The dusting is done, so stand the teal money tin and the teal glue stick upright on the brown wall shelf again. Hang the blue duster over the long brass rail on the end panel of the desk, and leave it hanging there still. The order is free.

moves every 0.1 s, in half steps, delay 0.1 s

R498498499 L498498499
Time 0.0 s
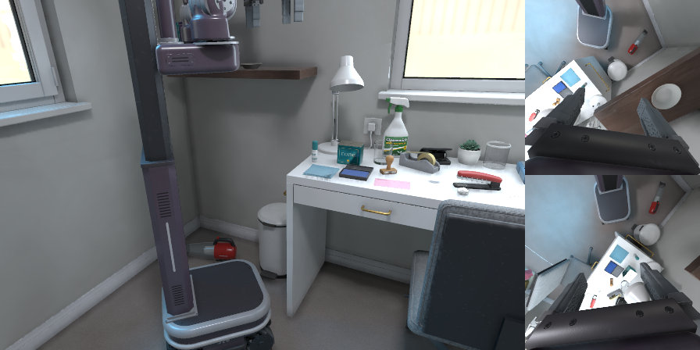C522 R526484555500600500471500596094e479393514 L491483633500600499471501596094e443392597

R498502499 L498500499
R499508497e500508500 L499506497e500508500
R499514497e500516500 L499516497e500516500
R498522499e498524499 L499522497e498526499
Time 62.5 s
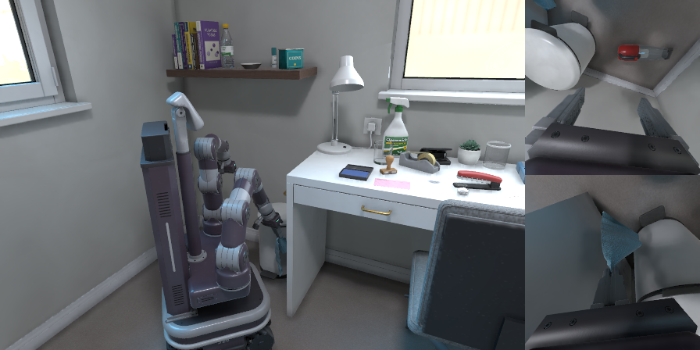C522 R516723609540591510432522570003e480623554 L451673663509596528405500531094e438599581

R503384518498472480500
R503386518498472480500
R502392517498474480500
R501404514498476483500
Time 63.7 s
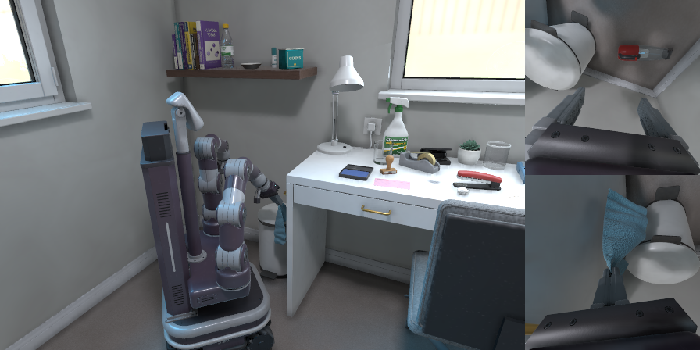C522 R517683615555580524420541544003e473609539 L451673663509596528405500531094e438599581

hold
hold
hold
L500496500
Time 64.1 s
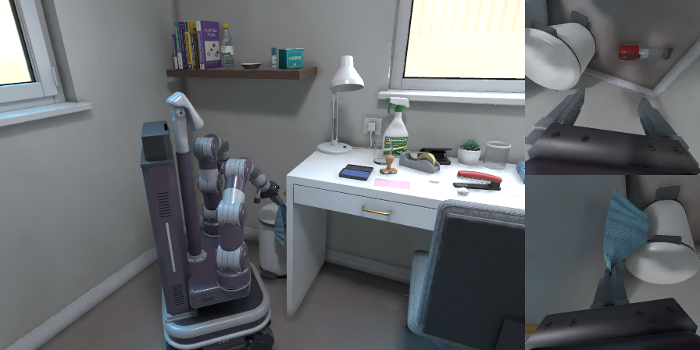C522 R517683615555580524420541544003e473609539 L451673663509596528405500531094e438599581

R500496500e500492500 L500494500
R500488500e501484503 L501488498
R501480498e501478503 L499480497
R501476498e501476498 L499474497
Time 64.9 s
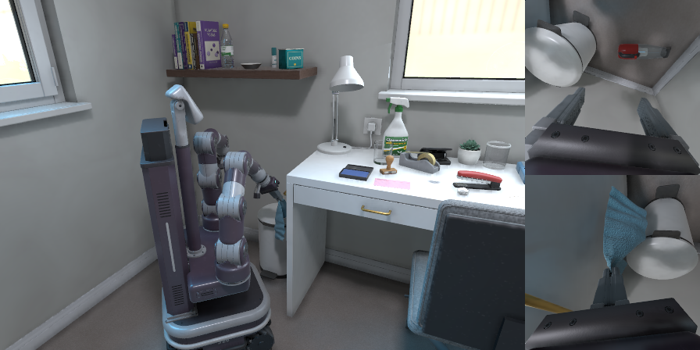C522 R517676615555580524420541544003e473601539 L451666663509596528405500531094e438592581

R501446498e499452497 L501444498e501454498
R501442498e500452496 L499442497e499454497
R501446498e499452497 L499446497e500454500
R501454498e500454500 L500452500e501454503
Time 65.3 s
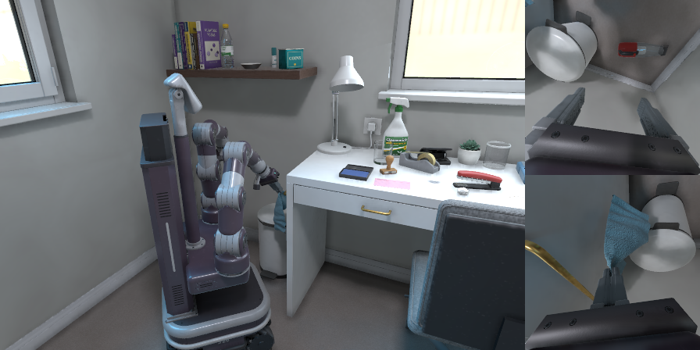C522 R517665615555580524420541544003e473591538 L451655663509596528405500531094e438582580

R501456498e500456500 L500454500e499454502
R500454500e500454500 L501454498e500454500
R498452499e500452500 L501452498e500454500
R499454497e500454500 L501454498e500454500
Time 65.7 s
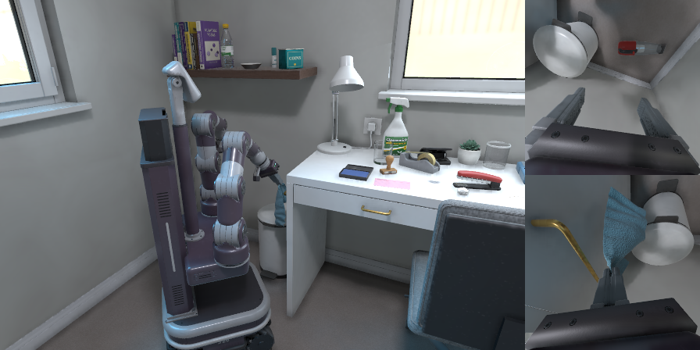C522 R517655615555580524420541544003e473581538 L451645663509596528405500531094e438572580

R501452498e500454500 L501452498e500454500
R501452498e500454500 L499452497e500454500
R501456498e500454500 L498454499e500454500
R500454500e500454500 L500454500e500454500
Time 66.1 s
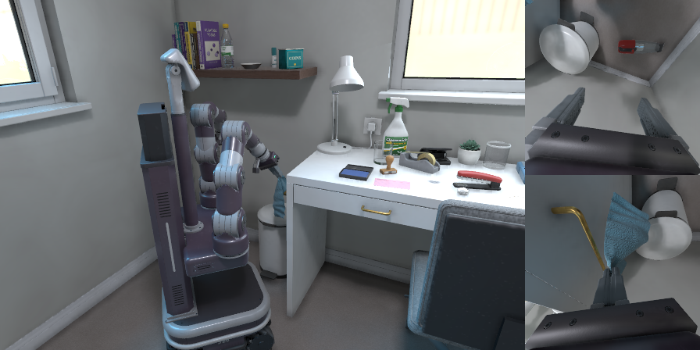C522 R517645615555580524420541544003e473572538 L451635663509596528405500531094e438563580

R500452500e500454500 L501452498e500454500
R499454497e500454500 L501454498e500454500
R499452497e499454497 L501452498e500454500
R501454498e500456500 L501454498e500454500
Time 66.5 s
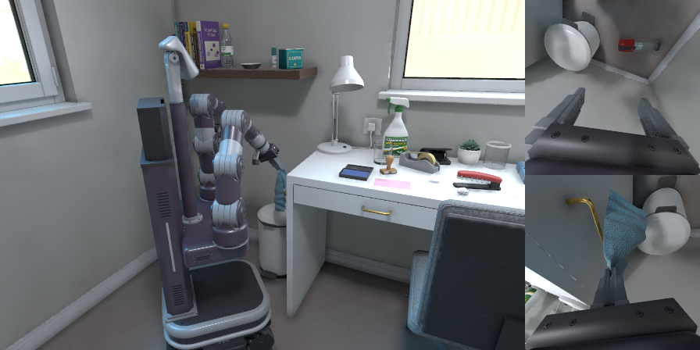C522 R517635615555580524420541544003e473562538 L451625663509596528405500531094e438553580

R501452498e500454500 L499452497e500454500
R501452498e500452500 L499450497e500454500
R499450497e500452500 L501450498e500454500
R499454497e500454500 L501454498e500454500
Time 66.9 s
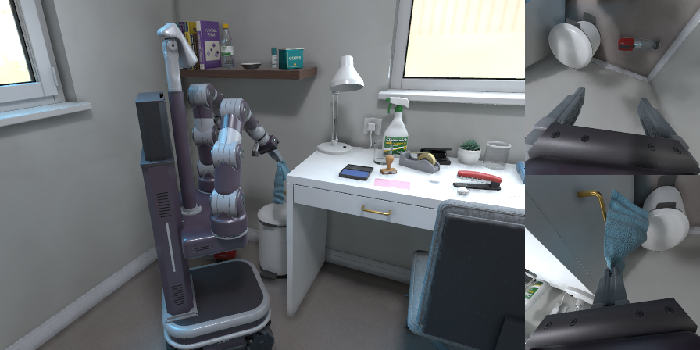C522 R517626615555580524420541544003e473552538 L451616663509596528405500531094e438543580

R500454500e500456500 L501454498e500454500
R500452500e500454500 L498452499e500454500
R501454498e500454500 L498452499e500454500
R501454498e500454500 L501454498e500454500
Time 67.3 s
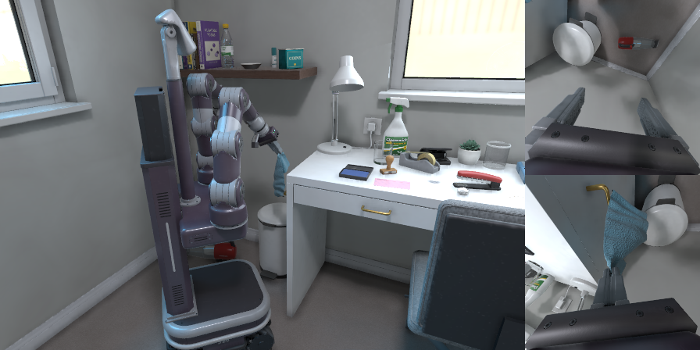C522 R517616616555580524420541544003e473543538 L451606663509596528405500531094e438534580

R501452498e500454500 L501452498e500454500
R499454497e500454500 L501452498e500454500
R499454497e500454500 L501452498e500454500
R501452498e500454500 L501454498e500454500
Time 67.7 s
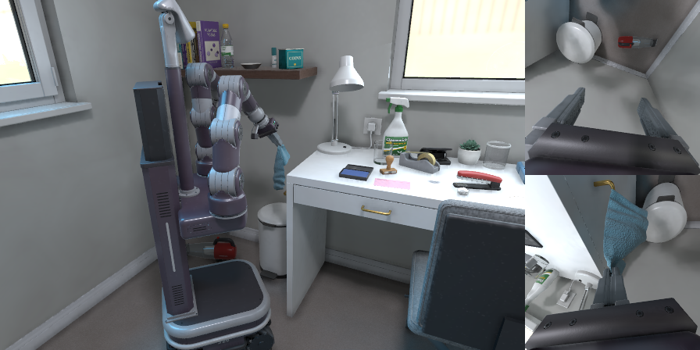C522 R517607615555580524420541544003e473533538 L451596663509596528405500531094e438524580

R501454498e500456500 L499454497e500454500
R501452498e500454500 L499452497e500454500
R499450497e500452500 L501450498e500454500
R499454497e500454500 L501452498e500454500
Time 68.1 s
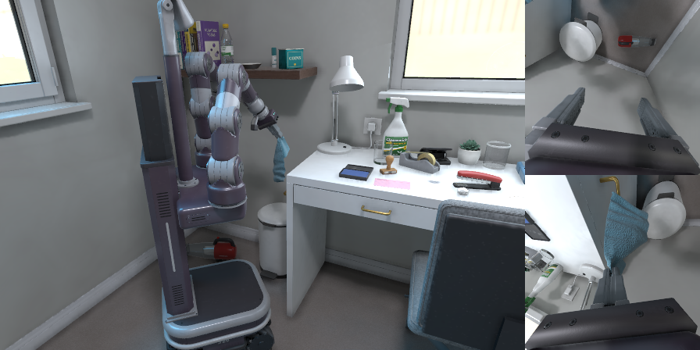C522 R517597615555580524420541544003e473523538 L451587663509596528405500531094e438514580

R501456498e500456500 L501456498e500454500
R501458498e501456503 L499460497e501454503
R501466498e500458504 L499466497e501454503
R499474497e501468503 L501472498e501466503
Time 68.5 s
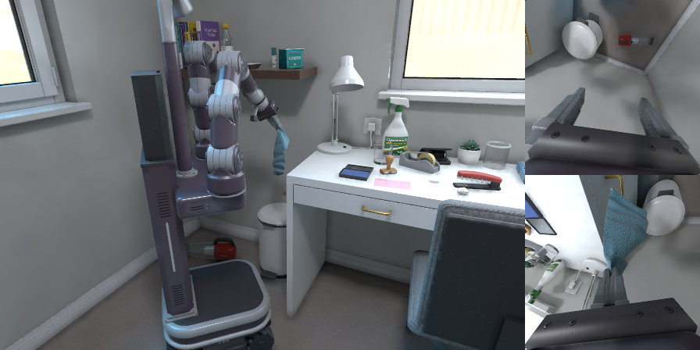C522 R517588615555580524420541544003e473514538 L451578663509596528405500531094e438504581

R498478499500498500500e500478500 L501478498e500478500
R499486497e500488500 L499484497e500490500
R501490498 Le501494498
hold
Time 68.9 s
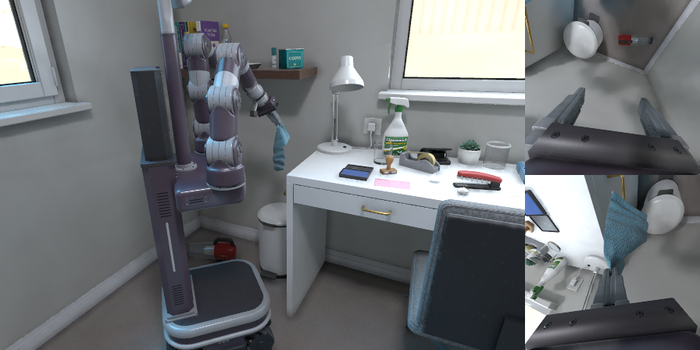C522 R517584615555580525420541543003e473509539 L451573663509596528405500531094e438499581

hold
hold
hold
hold
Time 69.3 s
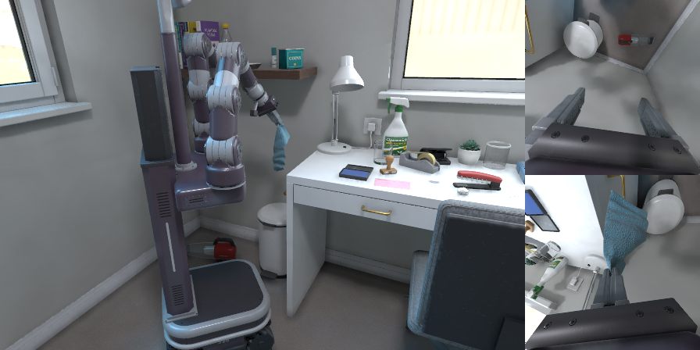C522 R517583615555580525420541543003e473508539 L451573663509596528405500531094e438499581

hold
hold
hold
hold
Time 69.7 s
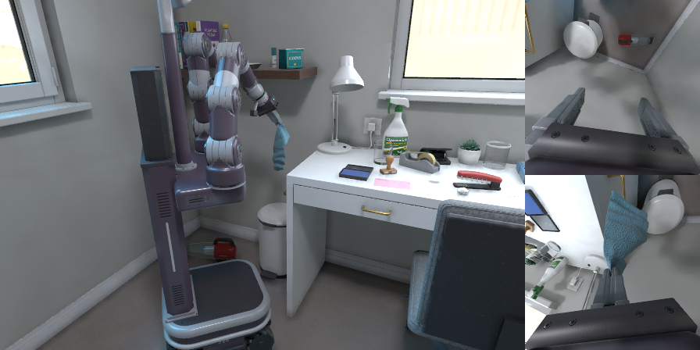C522 R517583615555580525420541543003e473508539 L451573663509596528405500531094e438499581

hold
hold
hold
hold
hold
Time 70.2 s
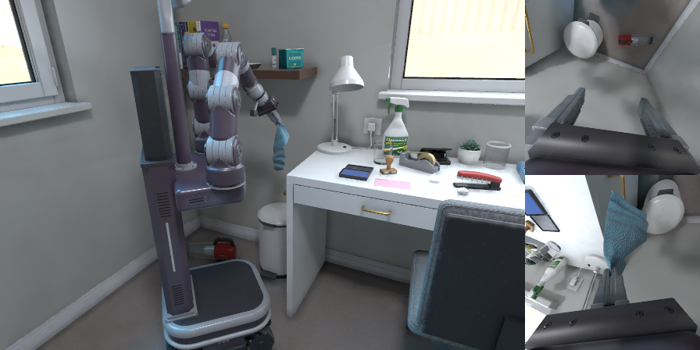C522 R517583615555580525420541543003e473508539 L451573663509596528405500531094e438499581

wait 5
R509500501502504501500
R520500505504510500500
R538500510510516503500
R549502515514522504500
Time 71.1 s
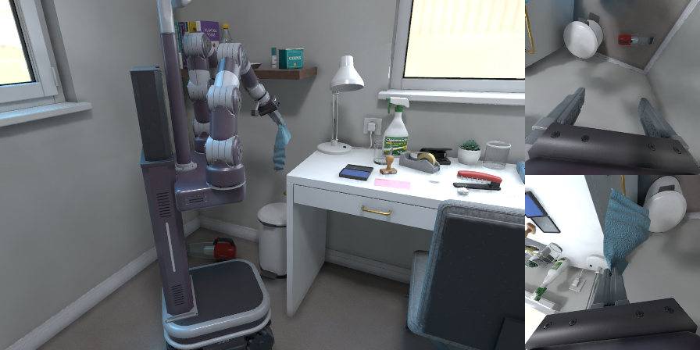C522 R520583616555580523422540548003e474509540 L451573663509596528405500531094e438499581

R559502518516526505500
R562504517516528505500
R563502518516530505500
R562502520517530503500
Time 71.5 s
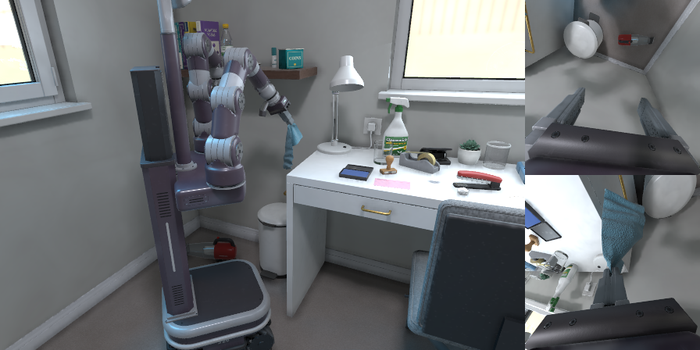C522 R532585620556580521431531566003e479513545 L451573663509596528405500531094e438499581

R559502518517528503500
R556502516514526504500
R544500512512520503500
R528500507509514501500
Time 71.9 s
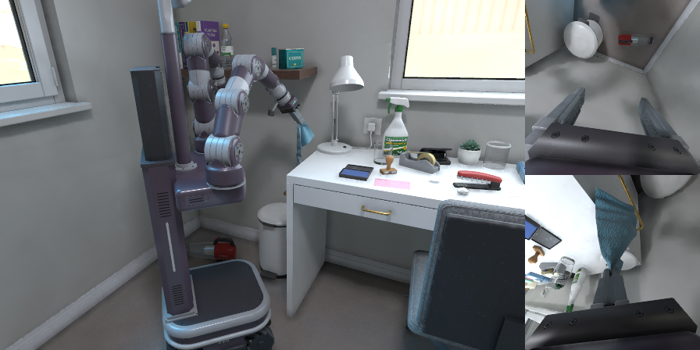C522 R544585625558580518445522581003e485518552 L451573663509596528405500531094e438499581

R512498503504506500500
L499498497
hold
hold
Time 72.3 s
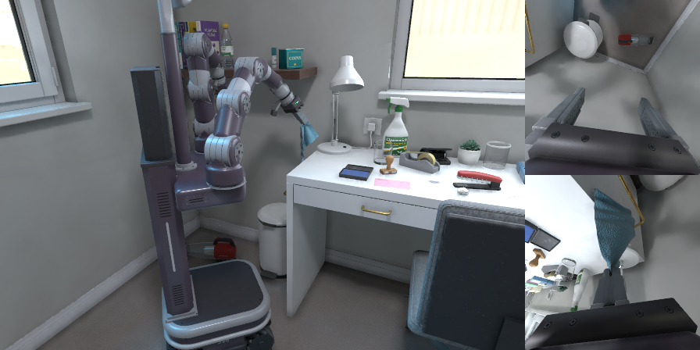C522 R546586625558580518448519584003e487520553 L451573663509596528405500531094e438499581

R499498497
hold
hold
R498498496
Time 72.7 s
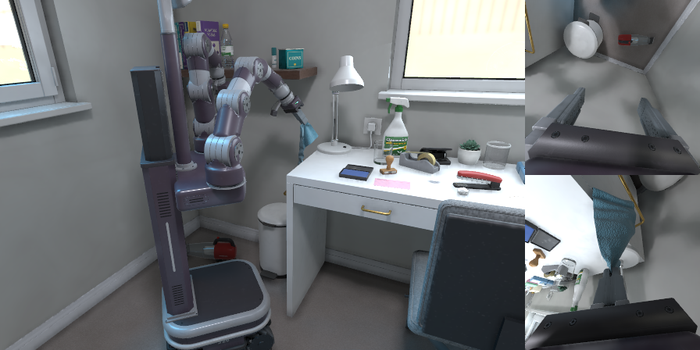C522 R546586625558580518448519583003e487520553 L451573663509596528405500531094e438499581

hold
R499498497
hold
hold
